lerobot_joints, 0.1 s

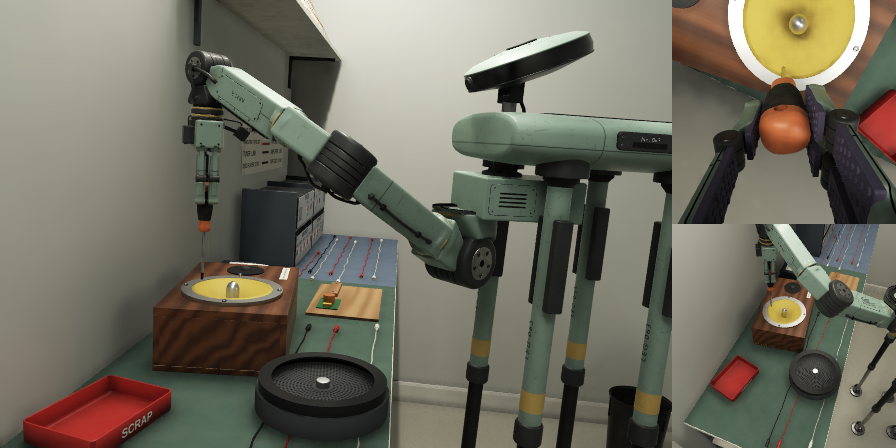R joints -34 119 73 69 67 114 120, 754 -57 329, 0 0 -100, -26 97 0, 31. Torso joints 612. Base. Camera 616 1117 462, -11 -98 -15, -99 10 7
{"j1.pos": -34.1, "j2.pos": 119.0, "j3.pos": 73.1, "j4.pos": 69.1, "j5.pos": 66.6, "j6.pos": 114.2, "j7.pos": 120.4, "grip.pos": 26, "t1.pos": 611.6, "forward.pos": 0.0, "left.pos": 0.0, "turn_left.pos": 0.0}

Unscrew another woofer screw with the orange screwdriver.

{"j1.pos": -28.9, "j2.pos": 118.6, "j3.pos": 76.2, "j4.pos": 60.8, "j5.pos": 69.7, "j6.pos": 114.5, "j7.pos": 124.9, "grip.pos": 0, "t1.pos": 611.6, "forward.pos": 0.0, "left.pos": 0.0, "turn_left.pos": 0.0}
